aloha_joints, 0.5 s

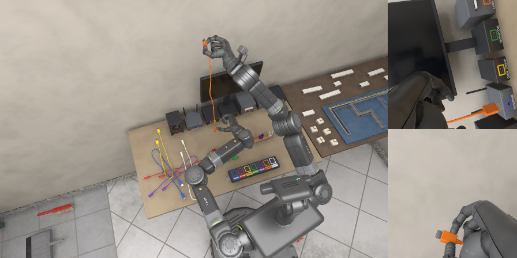R joints 126 2 -53 41 35 -65 122, 670 -39 750, 77 64 -5, 64 -77 -5, 5, tips 18 32 107, 20 60 109, 6 45 63, -10 43 55, -22 42 50. L joints 86 -2 -80 86 17 -90 10, 578 -89 232, 65 54 -53, -64 77 1, 29, tips 15 -17 124, 15 -77 125, 6 -44 75, -10 -40 66, -21 -39 60. Torso joints 265. Base. Camera 16 347 1461, 43 -21 -88, -49 -87 -4
[1.503, -0.041, -1.400, 1.500, 0.305, -1.562, 0.170, 0.30, 0.015, -0.017, 0.124, 0.015, -0.077, 0.125, 0.006, -0.044, 0.075, -0.010, -0.040, 0.066, -0.021, -0.039, 0.060, 2.194, 0.040, -0.932, 0.723, 0.607, -1.141, 2.137, 0.05, 0.018, 0.032, 0.107, 0.020, 0.060, 0.109, 0.006, 0.045, 0.063, -0.010, 0.043, 0.055, -0.022, 0.042, 0.050, 0.265, 0.000, 0.000, 0.000]

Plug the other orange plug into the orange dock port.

[1.576, -0.140, -1.483, 1.349, 0.363, -1.529, 0.248, 0.30, 0.015, -0.016, 0.124, 0.015, -0.077, 0.125, 0.006, -0.044, 0.075, -0.010, -0.040, 0.067, -0.021, -0.040, 0.059, 2.284, -0.046, -0.912, 0.492, 0.640, -1.071, 2.045, 0.00, 0.020, 0.044, 0.101, 0.021, 0.047, 0.101, 0.006, 0.045, 0.063, -0.010, 0.043, 0.055, -0.021, 0.041, 0.051, 0.266, 0.000, 0.000, 0.000]
